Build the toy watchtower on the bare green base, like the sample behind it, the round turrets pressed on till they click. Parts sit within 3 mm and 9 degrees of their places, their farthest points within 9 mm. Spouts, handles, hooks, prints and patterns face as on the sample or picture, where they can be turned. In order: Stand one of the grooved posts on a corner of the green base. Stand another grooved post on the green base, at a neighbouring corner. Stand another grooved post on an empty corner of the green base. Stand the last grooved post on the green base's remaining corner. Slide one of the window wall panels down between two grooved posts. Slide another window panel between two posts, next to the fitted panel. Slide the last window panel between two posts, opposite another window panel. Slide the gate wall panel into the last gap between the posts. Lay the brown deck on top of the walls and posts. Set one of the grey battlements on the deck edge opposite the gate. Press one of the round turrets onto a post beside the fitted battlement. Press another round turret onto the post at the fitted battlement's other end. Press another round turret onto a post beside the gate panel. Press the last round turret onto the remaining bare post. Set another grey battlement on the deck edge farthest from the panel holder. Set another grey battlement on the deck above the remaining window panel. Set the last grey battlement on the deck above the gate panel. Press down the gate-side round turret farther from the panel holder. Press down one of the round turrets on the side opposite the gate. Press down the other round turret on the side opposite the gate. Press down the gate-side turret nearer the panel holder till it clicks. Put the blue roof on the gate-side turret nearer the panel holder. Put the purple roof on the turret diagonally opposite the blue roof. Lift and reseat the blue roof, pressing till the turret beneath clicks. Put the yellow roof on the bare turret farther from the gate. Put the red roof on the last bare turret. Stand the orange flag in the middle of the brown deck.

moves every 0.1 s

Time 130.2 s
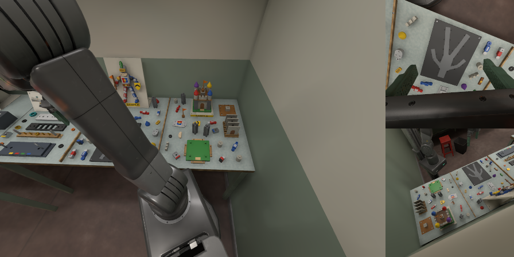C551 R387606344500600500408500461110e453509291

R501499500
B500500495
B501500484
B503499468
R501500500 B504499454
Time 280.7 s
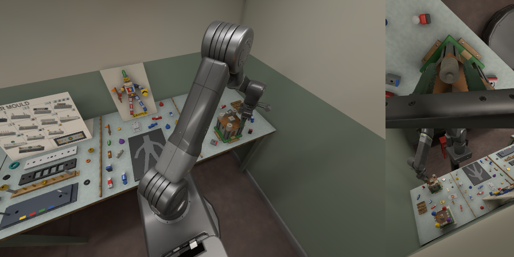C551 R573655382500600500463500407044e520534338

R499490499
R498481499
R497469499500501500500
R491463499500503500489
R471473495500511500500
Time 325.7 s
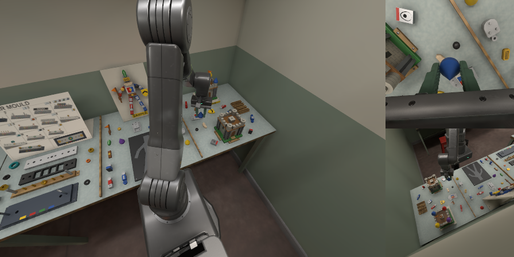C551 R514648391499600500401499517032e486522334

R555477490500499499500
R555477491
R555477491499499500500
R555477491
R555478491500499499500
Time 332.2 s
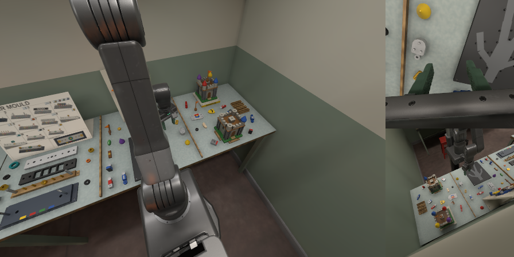C551 R462653374501600500428501431054e462517324

R438513496500486501500
R438514496500486501500
R439514496500486501500
R438514496500486501500
R438514496500486501500
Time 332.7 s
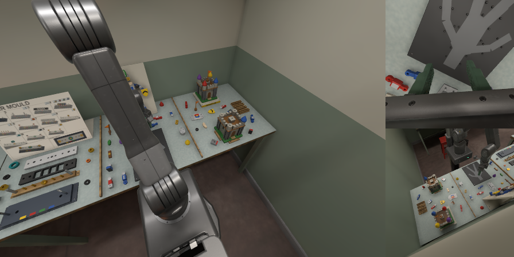C551 R429661371501600500449501414054e442523326

R438514496500486501500
R439513496500486501500
R442512496500486501500
R448511497500488501500
R457509497500490501500
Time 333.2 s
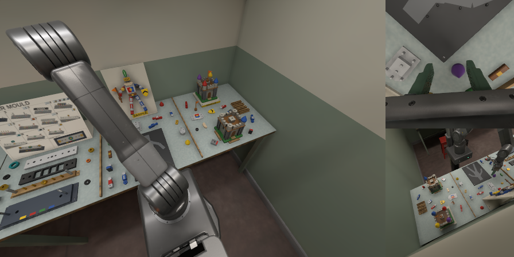C551 R397669369501600500473500404054e423533325

R469507498500493501500
R481504498500496501500
R492501499500498500500
hold
hold
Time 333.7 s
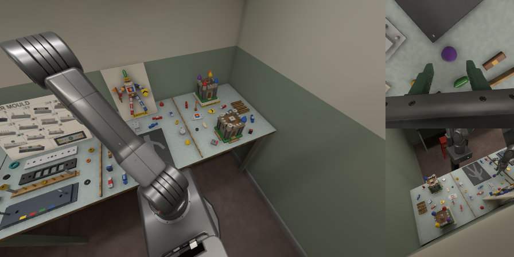C551 R387671368501600500481500402054e417537324

hold
hold
hold
R503499500
hold
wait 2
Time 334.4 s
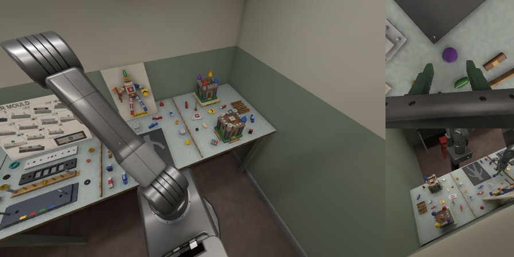C551 R387671368500600500480500402054e418536324

R501508500
R501517500
R501524500
R501526499500500501500
R501522499
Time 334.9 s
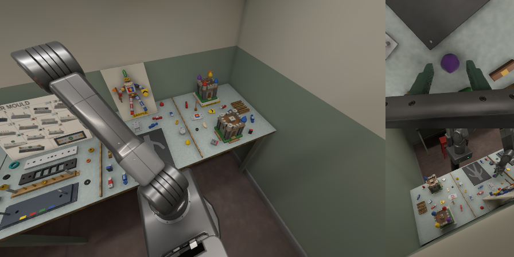C551 R388682368500600500480500402054e413543328

R502515499
R501507499
hold
hold
R501499500500500500468
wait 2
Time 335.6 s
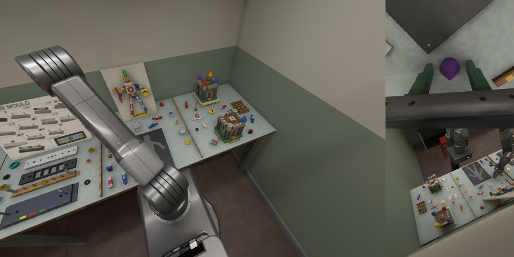C551 R387685368500600500480500402054e411546330

hold
hold
hold
hold
hold
R501490499
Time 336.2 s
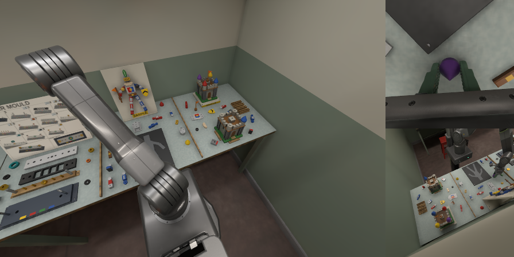C551 R388685368500600500480500402032e411546329

R502480500
R506470500
R513465502
R531470505500501500500
R550480508500502500500
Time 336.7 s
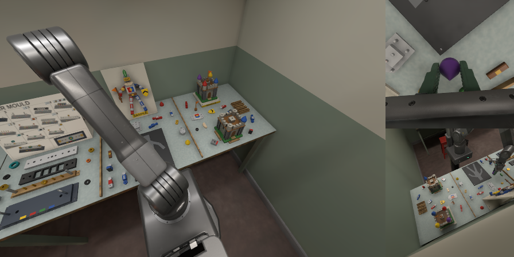C551 R397670370500600500479500402032e421535326

R559485509500502500500
R560487509500502500500
R560488509500502499500
R560488510500502499500
R560487510500502499500
